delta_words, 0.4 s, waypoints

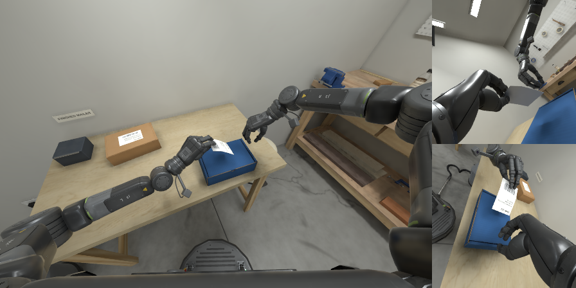R 164 467 443, 0 100 0, -100 0 0, 13, tips 15 33 124, 24 61 126, 7 61 126, -10 40 66, -21 39 60. L -20 432 387, 60 38 70, -39 91 -16, 0, tips 15 -43 123, 23 -54 125, 6 -53 124, -10 -43 56, -22 -42 51. Base. Head -1 48. Camera 1479, 0 74 67, 100 0 0

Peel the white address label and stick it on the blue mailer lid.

R right 1 open 1t500500500i501501499m500500500r500500499l499500499 L right 51 down 17 away 15 cw 2t501490496i498506498m500505497r500500500l500500500 B500500500
